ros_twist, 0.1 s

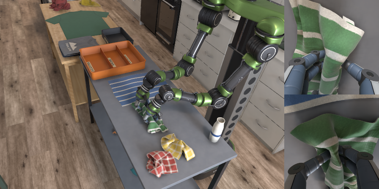R 637 -34 21, 0 8 -100, -100 3 0, 4, tips 0 -9 141, 12 10 144, -12 13 145. L 637 89 23, 0 -8 -100, 100 5 0, 13, tips 0 19 144, 12 -13 145, -12 -9 146. Base. Camera 1150 924 1083, -35 -67 -65, -90 42 5

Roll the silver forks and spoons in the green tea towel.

right_twist: {linear: {x: 0.000, y: 0.000, z: 0.020}, angular: {x: 0.00, y: 0.00, z: 0.00}}
right_gripper: {position: 0.000}
right_thumb: {thumb_x: 0.000, thumb_y: 0.000, thumb_z: 0.000}
right_index: {index_x: 0.000, index_y: 0.000, index_z: 0.000}
right_middle: {middle_x: 0.000, middle_y: 0.000, middle_z: 0.000}
left_twist: {linear: {x: 0.002, y: -0.003, z: 0.031}, angular: {x: 0.00, y: 0.00, z: 0.00}}
left_gripper: {position: 0.000}
left_thumb: {thumb_x: 0.000, thumb_y: -0.011, thumb_z: 0.000}
left_index: {index_x: 0.000, index_y: 0.011, index_z: 0.002}
left_middle: {middle_x: 0.000, middle_y: 0.010, middle_z: 0.001}
cmd_vel: {linear: {x: 0.000, y: 0.000}, angular: {z: 0.00}}
